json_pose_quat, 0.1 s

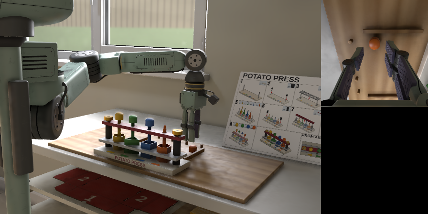R 728 -104 872, 0 0 -100, -100 -10 0, 42. Base. Camera -202 -748 1184, 75 63 -19, 65 -76 3
{"arm": {"position": [0.728, -0.104, 0.872], "rotation": [0.000, 0.741, -0.671, 0.000], "gripper": 0.042}, "base": [0.000, 0.000, 0.000]}

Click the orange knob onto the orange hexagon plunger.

{"arm": {"position": [0.728, -0.104, 0.854]}}
